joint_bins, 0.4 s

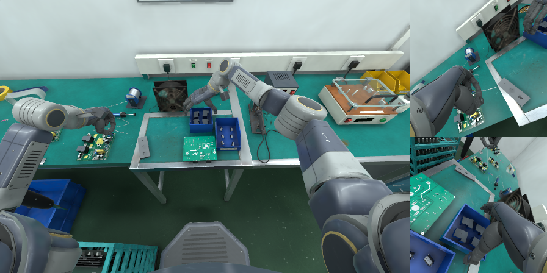R joints 5 77 -78 28 109 -71 -75, 623 -2 68, 0 0 -100, 0 100 0, 96, tips 15 -22 118, 21 115 119, 4 116 120, -12 116 116, -28 113 96. L joints 77 60 -73 106 55 -76 20, 487 327 133, 0 -9 -100, -100 -1 0, 0, tips 18 -40 107, 19 -50 108, 7 -45 64, -10 -42 57, -22 -41 52. Torso joints 505. Base. Head -2 54. Camera 107 -2 606, 58 -2 -81, -4 -100 0

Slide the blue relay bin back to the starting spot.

126 123 129 124 126 131 123 255 128 128 128 128 128 128 128 128 128 128 128 128 128 128 128 128 128 128 128 128 128 128 1 128 128 128 128 128 128 128 128 128 128 128 128 128 128 128 128 128 128 128 128 128
